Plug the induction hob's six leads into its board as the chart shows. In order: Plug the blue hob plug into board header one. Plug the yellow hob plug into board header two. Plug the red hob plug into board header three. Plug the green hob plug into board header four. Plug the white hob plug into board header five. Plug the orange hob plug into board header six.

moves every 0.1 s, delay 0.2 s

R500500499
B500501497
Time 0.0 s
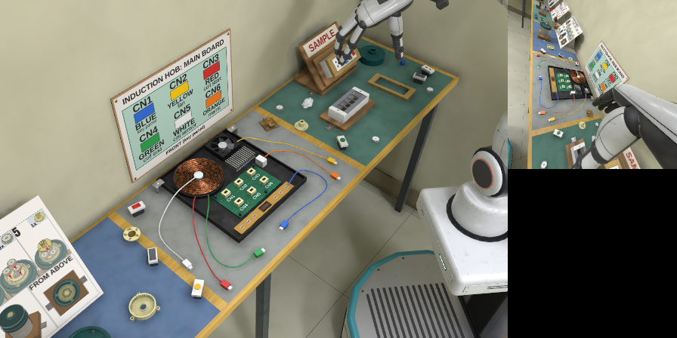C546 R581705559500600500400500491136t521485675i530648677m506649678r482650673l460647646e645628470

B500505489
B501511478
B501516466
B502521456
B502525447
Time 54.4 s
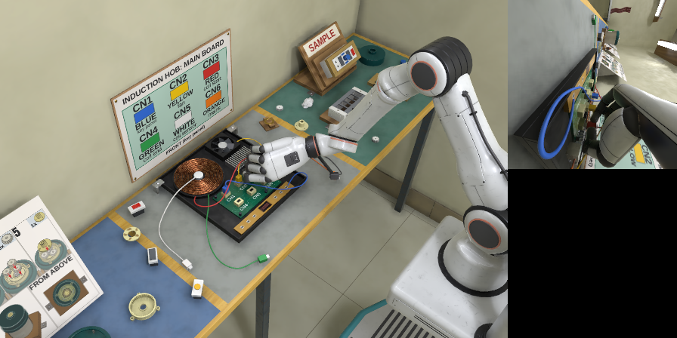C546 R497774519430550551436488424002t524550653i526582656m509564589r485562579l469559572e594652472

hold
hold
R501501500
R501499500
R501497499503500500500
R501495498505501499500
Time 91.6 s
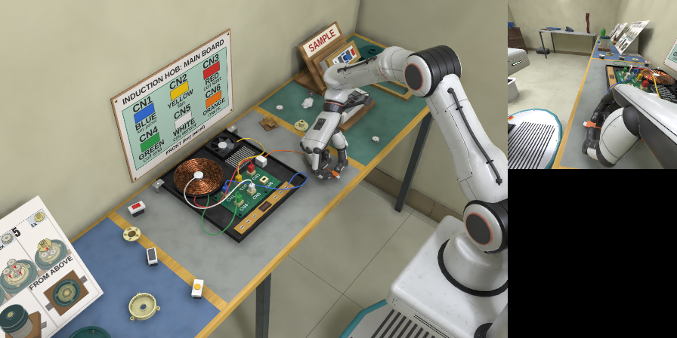C546 R560784519529588462421500439001t525549654i526581656m509562592r486558582l469558574e601666491

R486466492518497516500t501506498r499502499
R482470490519497517500t501505498r499502499
R478473489519497517500t501507497i501493496
R474478488519497518500t501508497i501491496
R471482487519497519500t501510496i501490495
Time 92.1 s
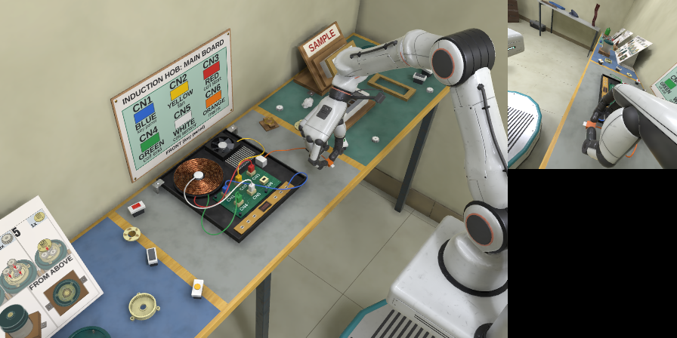C546 R552768517506599492424499435002t525549654i526581656m509564589r486560580l469559572e609644470

R470488487518497519500t501512495i502488494
R470491488517497519500t502514494i503487493
R470496489517497518500i503486492
R470499489516497518500t502516493i503484492
R473502491515497517500r500501499
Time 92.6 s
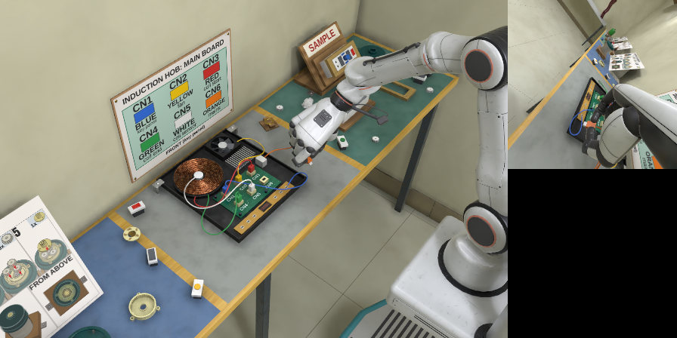C546 R533760513473593525428498430002t525550654i526581656m509564589r486561580l469559572e614635453

R475505493514498517500
R476508494513498517500
R476511495513498517500
R477515497513498516500
R478518499512498515500
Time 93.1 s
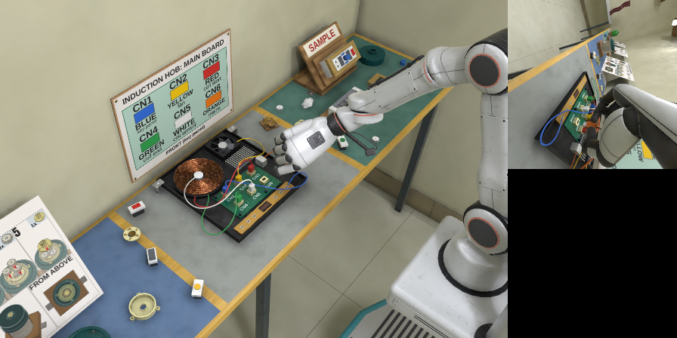C546 R517762510447571546432497427002t525549654i526581656m509564589r486561579l469559572e611636454

R481518502510498512500
R486518503507499509500
R491512503
R495507502
R498503501500499501500
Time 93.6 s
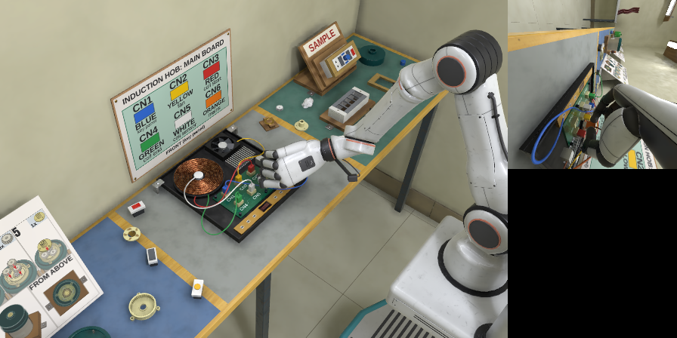C546 R507770510434550556434497425002t525549654i526581656m509564589r486561579l469559572e600644464

Rt502512495i502488493m500500499l500500499
Rt501508497i501492496r500501499
Rt501507498i501493497
Rt501506498
hold
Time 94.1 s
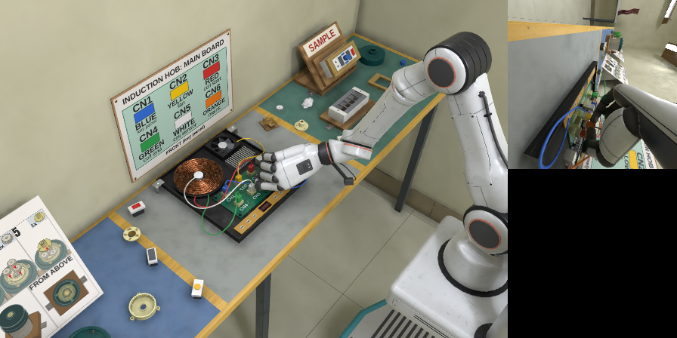C546 R506771511433549555435496424002t526549654i526581656m509564588r486561579l468559572e599645465

Ri501494497m500500501l501500501
Rt501506498r499500500
hold
Rt501505498
Ri500494497
hold
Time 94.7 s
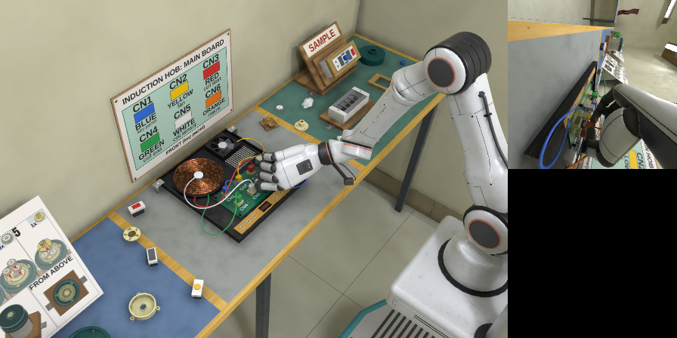C546 R506771511433549555435496424002t526549654i526581657m509564589r485562579l468559572e599645465

hold
hold
R501500499501500501500
R501502499502500502500
R501503499
R501502500500501501500
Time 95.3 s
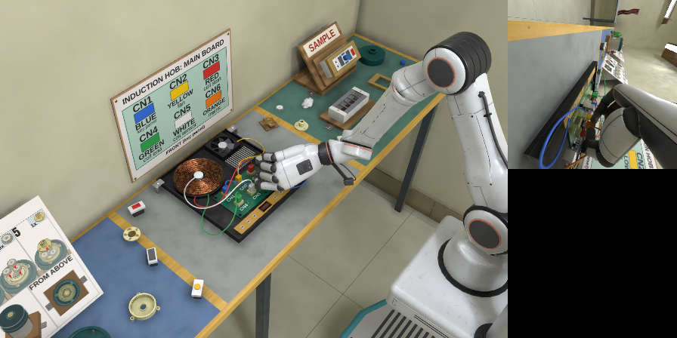C546 R506772511432548556435496424002t526549654i526581656m509564589r485562579l468559572e599646466

R501501500499500501500
R501501500
R501502500499500500500
R501502500498500500500
hold
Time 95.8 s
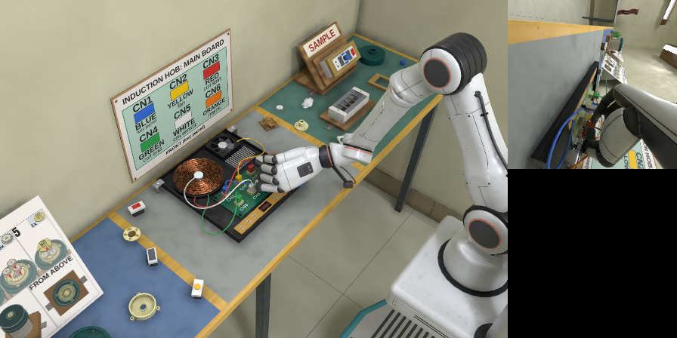C546 R506773511432547555435495424002t526549654i526581656m509564589r485562579l468559572e598647467

R501501500499500501500t500507498i501493497
R501502500499500501500t501508497i502492496
R501503501498499500500t501509497i502491496
Rt502510496i502490495
Rt502511496i502489494
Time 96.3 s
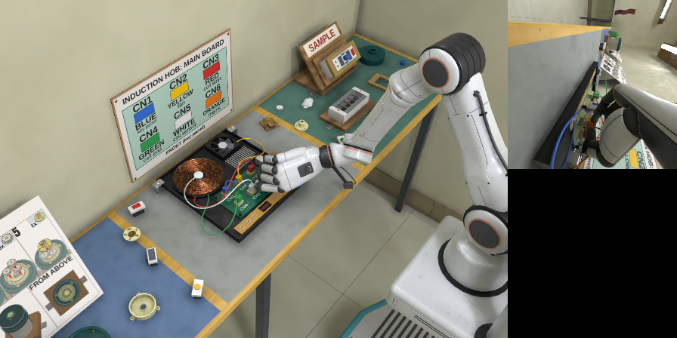C546 R506774511431548554435492424002t525549654i526581656m509564589r485562579l468559572e598648468

Rt502512496i502488494
hold
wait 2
R500501500
R500499500
R500496499503501500500
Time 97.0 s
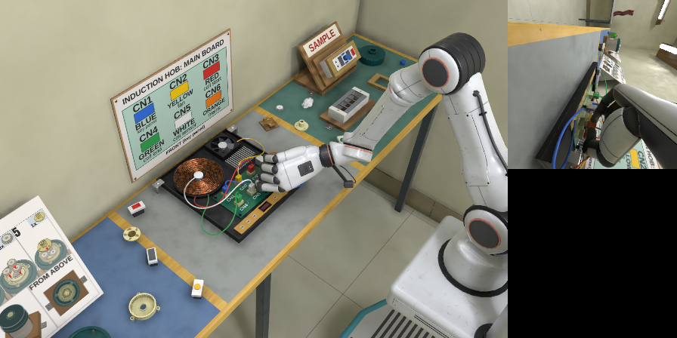C546 R506774511431549553436492424002t525549654i526581656m509564589r485562579l468559572e598648468

R500494499506501499500
R500495499t502510496i502490495
Rt502506498i501493497m500500499
Rt502505498i501495497
Rt501505498
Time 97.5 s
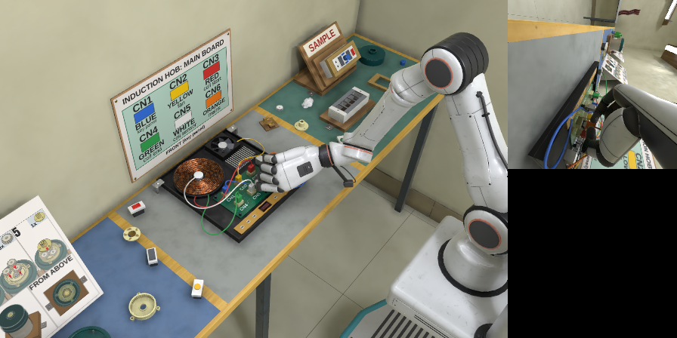C546 R506772511432547556435496424002t526549655i526581657m509564589r485562579l468559572e598646466

hold
Rm500500501
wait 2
R501499499502500498500
R501499499505501494500
R500499499505501493500i501494497
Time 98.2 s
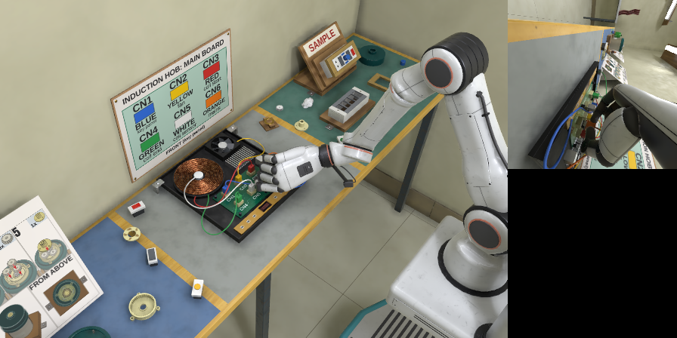C546 R506772511432547556435497424002t526549655i526581656m509564589r485562579l468559572e598646466

R501500499
R501500500
hold
R500501500499500500500
R501502500t500505498
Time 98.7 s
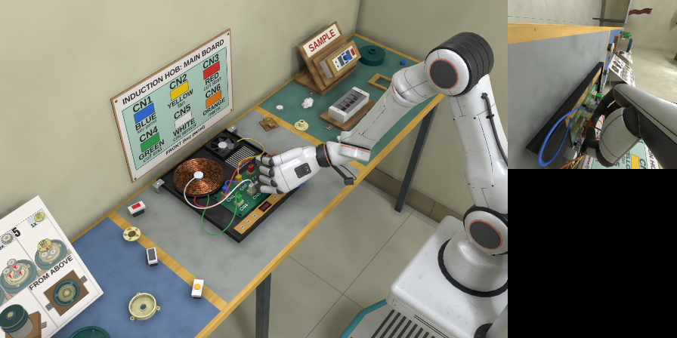C546 R506773511436549559434505425002t526549655i526581656m509564589r485562579l468559572e599644463

R501502501499500501500t500506498
R500502500498500501500t500507498i501493497
R500501500t499506497
R500501500t499508497
R501502500499500500500t500509496i502491496
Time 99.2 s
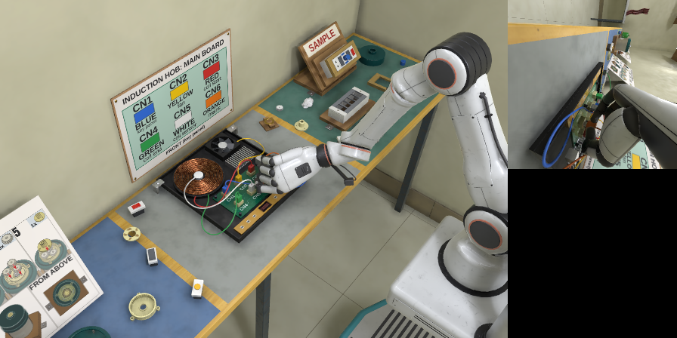C546 R506774511435550558435502424002t525549655i526581656m509564589r485562579l468559572e599645464

R501503501498499500500t501510496i502490496
Rt501511495i502489494
Rt502513495i502487494
R501502500500500500500
hold
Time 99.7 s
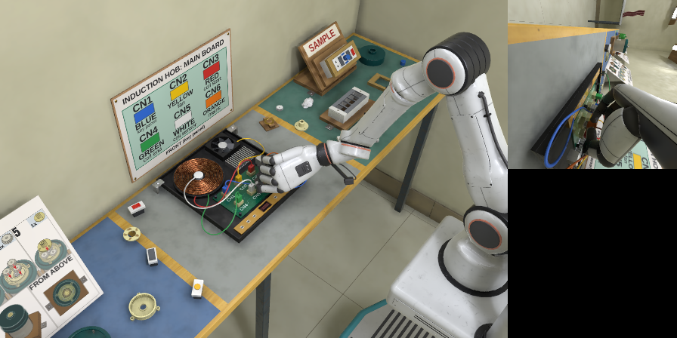C546 R506774511434551556436501423002t524549654i526581657m509564589r485562579l468559572e598645465

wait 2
R500501500
R500499500
R500497499503501500500
R500495499506501499500
R500495499505501499500t502510496i502490495
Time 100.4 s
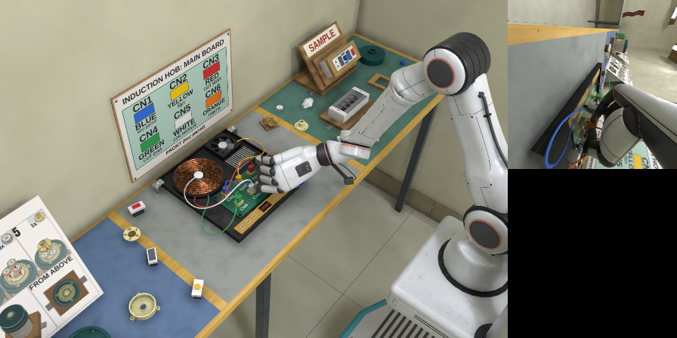C546 R506774511435551556436501424002t524549654i526581657m509564589r485562579l468559572e599645464

Rt501506498i501493497m500500499
hold
hold
hold
R502499500497500503500
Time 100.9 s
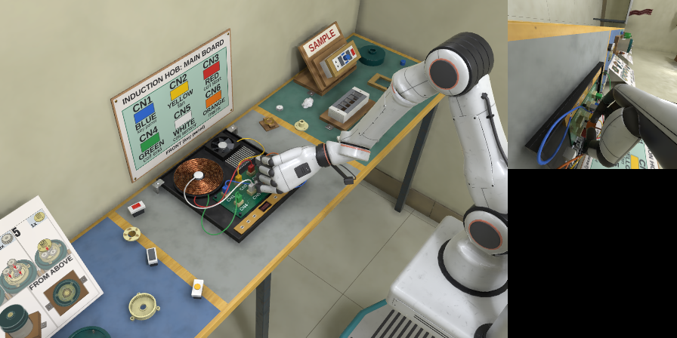C546 R506772511436548559435506424002t524549655i526581657m509564588r485562579l468559572e599644462

R502499500494500505500
R502498500494500506500t501507497m500500501
R502498500495499506500t501509497i502491496
R502499499496499503500t501510496i502490495
Rt501511495i502489494
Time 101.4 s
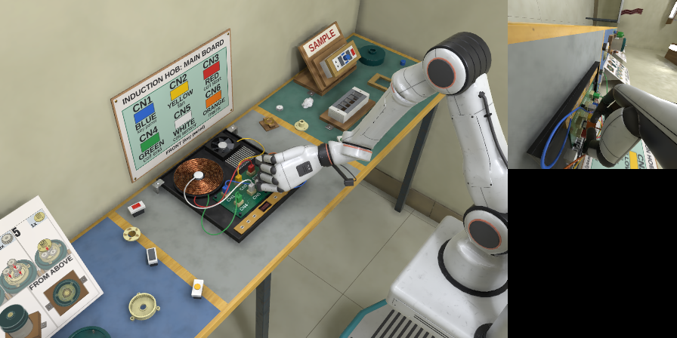C546 R506772511433548556435496424002t524549655i526581657m509564589r485562579l468559572e599646466

R501499500t501507497i501492496
R501500500501500501500i501493497
hold
hold
hold
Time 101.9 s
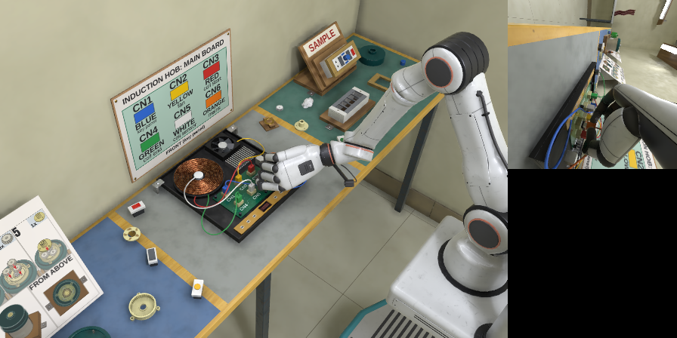C546 R506772511431548554435493424002t524549655i526581657m509564589r485562579l468559572e599646467

hold
R500500499499501499500
R500502499498501498500
R500502500
R500501500499500500500
R501501500
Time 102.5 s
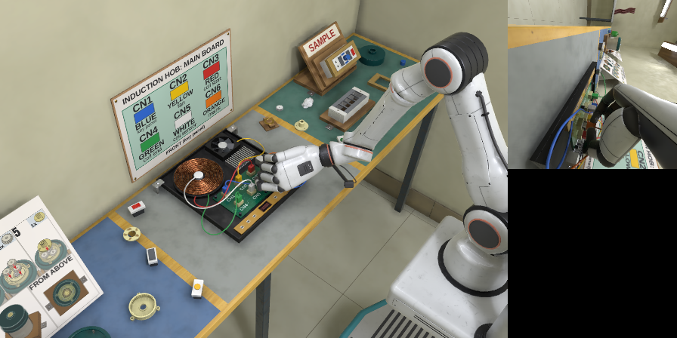C546 R506773511432550554435493425002t524549655i526581658m509564589r485562579l468559572e598646467

R501501500498500500500
R501501500
R501502501499500501500
R501502500499500501500i501492496
Rt502509497i502491496
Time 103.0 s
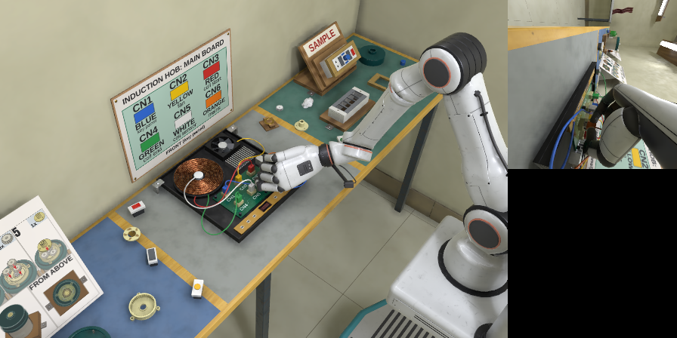C546 R506774511432551553435491425002t524549655i526581657m509564589r485562579l468559572e598647467

R500502501499500500500t502510496i502490495
R500503501498499500500t502511496i502489494
Rt502512495i502487493
R501502500t503514495i503486493
hold
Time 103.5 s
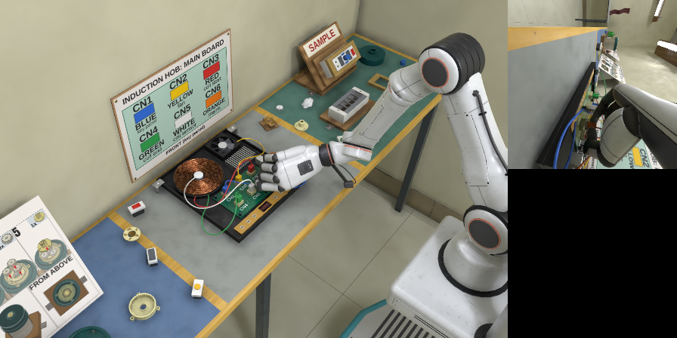C546 R506774511431552551435488425002t523549654i526581657m509564589r485562579l468559572e598648469

hold
hold
R501504501498499501500t503514494i502485492
R501505501497497501500t503515493i502484491
R501507501496497501500
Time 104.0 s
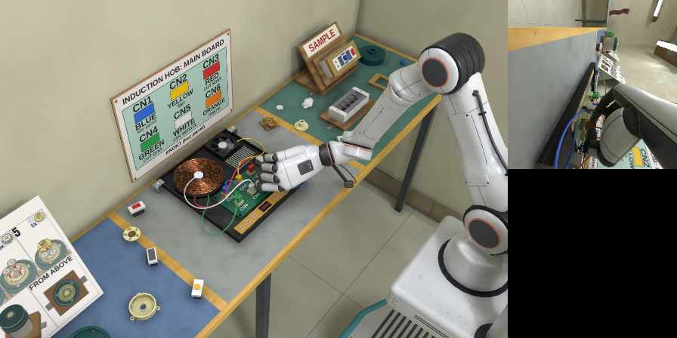C546 R506774511431552550435488425001t523550654i526581657m509564589r485562579l468559572e598648469

R501508501497497501500
R501508501
R500506501499500500500
R500506501
hold
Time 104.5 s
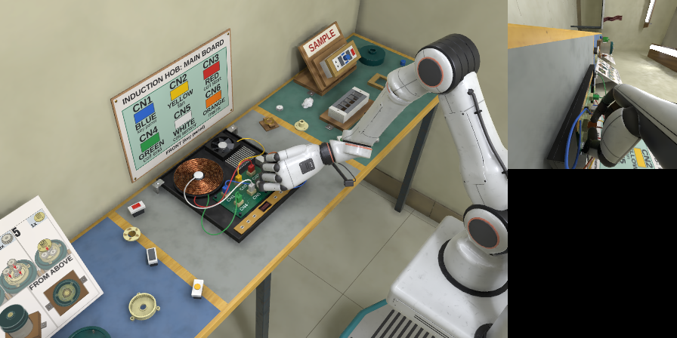C546 R506776511428553545439483422001t522551654i525582657m509564589r485562579l468559572e597651473

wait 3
R500504500500499500500t505513495i503485492m500500501r500499501l501499501
R501502500500498500500t504506498i502492495m500498507r501497504l501499502
R501500500500497500500t503499500i500501498m500499508r500498507l501499506
R502499499500497500500t503498501i500503499m500498511r500498508l501498507
R504498497t502493501i499506499m500500504
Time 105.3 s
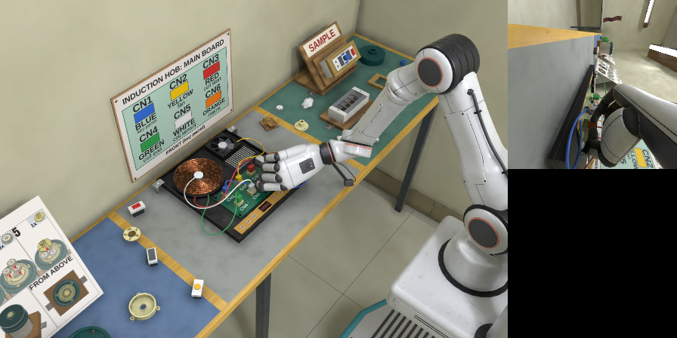C546 R506776511428554544440483422000t522551654i526583657m509562594r486559582l469558574e598651473

R506495494t502495501i500504500m500500503r500500503
R510487491499500498500t501493501i499505500m499500503r500500503l500500502
R515478488498500495500t500497500m499500503r500500503l500500502
R517466485496500490500m500500503r500500503l500500502
R516459485495500487500m500500503r500499502l501500502
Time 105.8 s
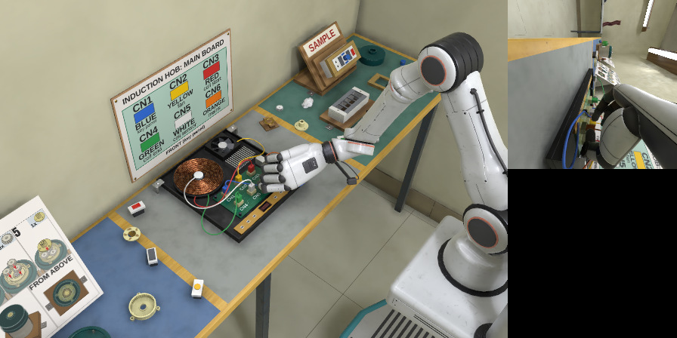C546 R509773508428556541442484421012t525543655i525590656m509562603r486558591l469556581e602646468

R515454485494500485500t499495500i499505500m500500502r500499502
R516454485493500484500t499494500i499506500l501499501
R513462489495500486500l500499501
R509473493497500490500
R505486497498500494500
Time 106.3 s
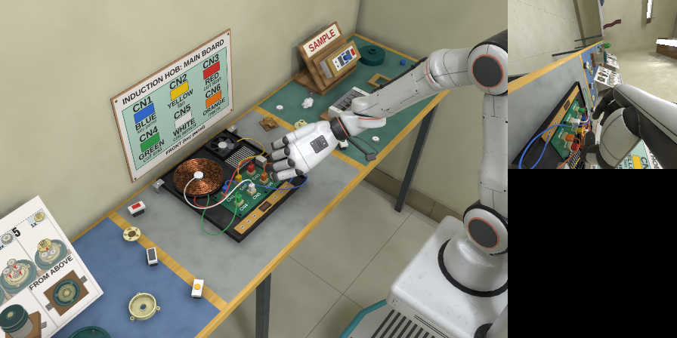C546 R518754500442573536439490422019t524538654i524596657m509562605r486557594l470556584e615633448

hold
hold
hold
hold
hold
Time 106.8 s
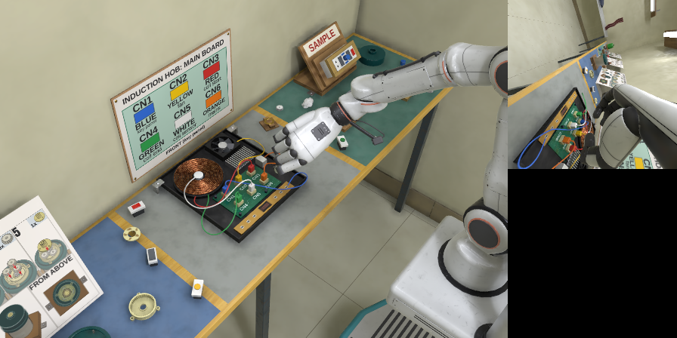C546 R521747498450580533438494422022t524536654i524597657m509562605r486557594l469555584e620631441

hold
R499500499
hold
hold
R501499500
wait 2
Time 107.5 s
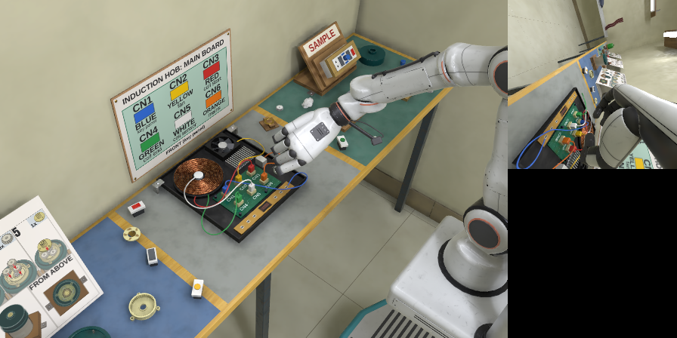C546 R521748498450580533438494422022t524536654i524597657m509562605r486557594l469555584e619631442

hold
hold
hold
hold
hold
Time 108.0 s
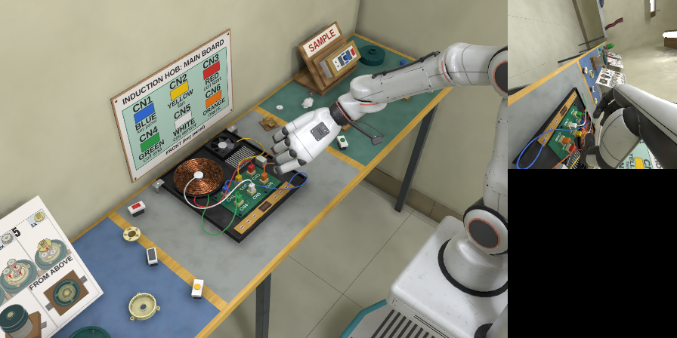C546 R521748498450580533438494422022t524536654i524597657m509562605r486557594l469555584e619631442

done
